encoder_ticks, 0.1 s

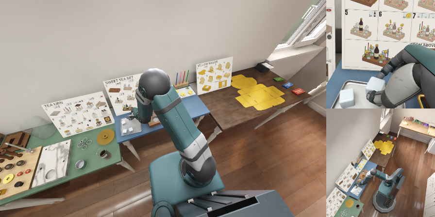R joints -29 40 125 -37 52, 522 298 83, 11 61 -79, 98 -18 0, 14, tips 15 27 124, 15 68 125, 6 44 70. Torso joints 674. Base. Head -13 53. Camera 13 156 798, 59 -14 -80, -23 -97 0
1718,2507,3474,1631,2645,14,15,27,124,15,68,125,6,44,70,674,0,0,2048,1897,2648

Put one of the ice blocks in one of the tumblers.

1752,2401,3514,1696,2645,0,15,31,124,16,64,125,6,44,68,674,0,0,2048,1897,2648
